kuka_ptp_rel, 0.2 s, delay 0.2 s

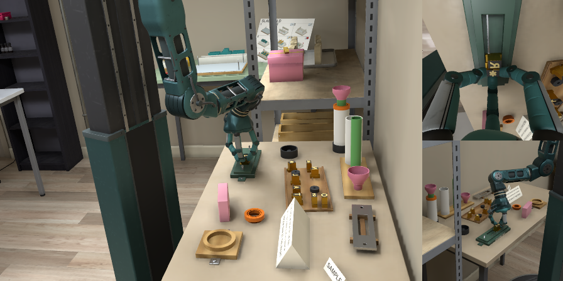R joints -82 1 89 34 -94 90, 74 292 48, 10 -7 -99, 99 -10 11, 11, tips 0 -19 152, 17 10 152, -2 1 149. Torso joints 827. Base. Camera 850 -805 647, -59 72 -36, 79 60 -10

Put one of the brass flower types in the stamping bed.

PTP_REL {A1 0.64, A2 0.35, A3 -0.95, A4 0.65, A5 -0.21, A6 -0.70}
GRIP(0.0)
SET_index({index_x 1.0, index_y 0.0, index_z -1.0})
